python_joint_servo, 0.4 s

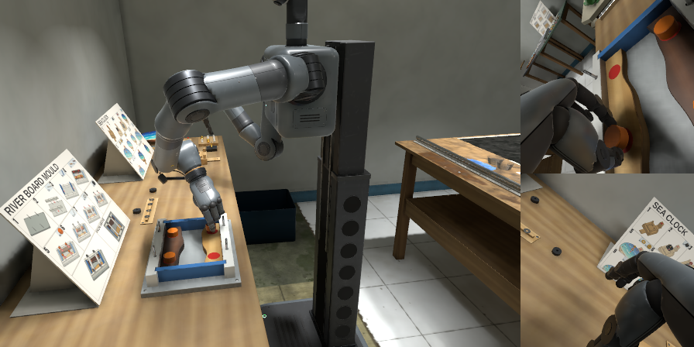R joints 2 -8 35 141 14 -107 -29, 373 -403 195, 0 0 -100, 100 0 0, 96, tips 17 -13 122, 29 106 123, 6 107 125, -18 107 121. L joints 81 43 -111 99 -83 87 -5, 333 146 61, -23 -9 -97, 35 -94 0, 14, tips 17 -24 123, 25 -64 125, 6 -45 63, -14 -43 56. Torso joints 722. Base. Camera 327 1125 590, -13 -92 -36, -99 15 -2
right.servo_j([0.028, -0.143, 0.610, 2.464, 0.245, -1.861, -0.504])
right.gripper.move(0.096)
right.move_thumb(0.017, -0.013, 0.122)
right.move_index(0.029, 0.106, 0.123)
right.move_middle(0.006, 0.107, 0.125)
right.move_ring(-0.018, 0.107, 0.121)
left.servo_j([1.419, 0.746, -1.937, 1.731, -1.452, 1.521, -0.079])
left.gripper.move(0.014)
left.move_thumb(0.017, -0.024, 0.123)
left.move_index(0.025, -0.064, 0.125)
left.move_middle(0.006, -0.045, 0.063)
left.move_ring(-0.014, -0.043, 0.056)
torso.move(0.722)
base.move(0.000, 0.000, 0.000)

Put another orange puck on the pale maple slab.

left.servo_j([1.401, 0.731, -1.943, 1.709, -1.464, 1.508, -0.082])
left.gripper.move(0.000)
left.move_thumb(0.019, -0.034, 0.121)
left.move_index(0.024, -0.053, 0.122)
left.move_ring(-0.013, -0.042, 0.057)
